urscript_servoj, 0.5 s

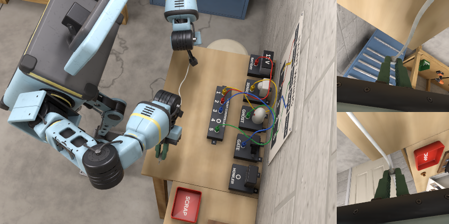R joints 153 31 -119 116 101 -102 -7, 447 -243 105, 2 -55 -83, 99 -13 10, 12. L joints 154 29 -121 116 102 -103 5, 439 246 105, 0 60 -80, -94 -26 -20, 12. Torso joints 346. Base. Camera 599 -683 1412, -11 42 -90, 97 23 -2
servoj([2.6767, 0.5422, -2.0697, 2.0161, 1.7665, -1.7766, -0.1135]) # right
rq_move(227) # right
servoj([2.6942, 0.5056, -2.1046, 2.0264, 1.7875, -1.7955, 0.0869]) # left
rq_move(228) # left
set_torso([0.346])
set_base([0.000, 0.000, 0.0000])

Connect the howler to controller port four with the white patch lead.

servoj([2.7049, 0.6763, -1.9630, 1.8748, 1.8001, -1.6888, -0.1854]) # right
rq_move(255) # right
servoj([2.7470, 0.4987, -1.9942, 1.9189, 1.8488, -1.7132, 0.3071]) # left
rq_move(255) # left
